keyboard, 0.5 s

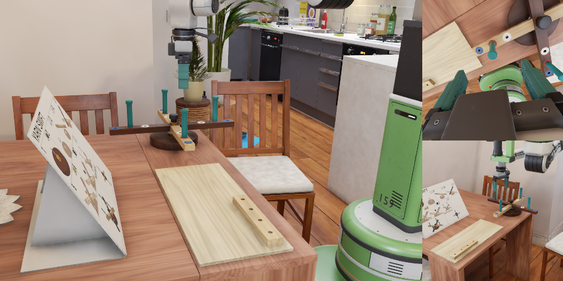R -77 237 1248, 0 100 0, -4 0 100, 94. Base. Camera 485, 1 32 95, 100 -2 0

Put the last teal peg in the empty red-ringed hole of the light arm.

esc
